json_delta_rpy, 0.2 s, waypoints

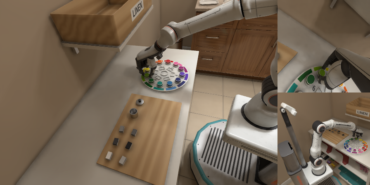R 676 63 839, 0 1 -100, 100 10 0, 14, tips 22 41 177, 21 90 178, 10 64 89, -15 61 79, -31 59 72. Camera 282 663 1438, 43 -54 -72, -85 -52 -11

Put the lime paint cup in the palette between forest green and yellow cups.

{"arm": {"position": {"x": 0.0, "y": -0.7, "z": -0.9}, "grip": 0.00, "thumb": {"thumb_x": 1.0, "thumb_y": 7.0, "thumb_z": -2.0}, "index": {"index_x": 1.0, "index_y": -7.0, "index_z": -2.0}, "middle": {"middle_x": 0.0, "middle_y": 0.1, "middle_z": 0.0}, "ring": {"ring_x": 0.5, "ring_y": -0.2, "ring_z": -0.1}, "little": {"little_x": 0.9, "little_y": -0.7, "little_z": 0.0}}}
